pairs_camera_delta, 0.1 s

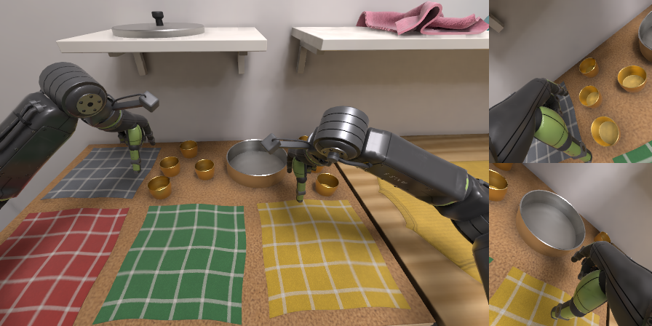R 125 46 507, 1 79 61, -5 -61 79, 59, tips 15 -4 124, 16 97 125, 6 44 75, -10 40 67, -21 39 60. L -254 -23 520, 0 79 62, 5 61 -79, 72, tips 15 12 123, 16 -105 124, 6 -43 74, -10 -40 67, -21 -39 60. Base. Head -3 38. Camera 1222, 0 -79 -62

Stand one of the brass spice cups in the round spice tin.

R: position x=+19 y=-7 z=+4 rotation rx=+0.4 ry=+0.8 rz=-2.6 grip=-5 thumb thumb_x=+0 thumb_y=+5 thumb_z=+0 index index_x=+0 index_y=-4 index_z=+0 middle middle_x=+0 middle_y=+0 middle_z=-1 ring ring_x=+0 ring_y=+0 ring_z=+0 little little_x=+0 little_y=+0 little_z=+1 | L: rotation rx=+0.1 ry=+0.0 rz=+0.0 thumb thumb_x=+0 thumb_y=+0 thumb_z=+0 index index_x=+0 index_y=+0 index_z=+0 middle middle_x=+0 middle_y=+0 middle_z=+0 ring ring_x=+0 ring_y=-1 ring_z=+0 little little_x=+0 little_y=+1 little_z=+0 | base forward=+0 left=+0 turn_left=+0.0
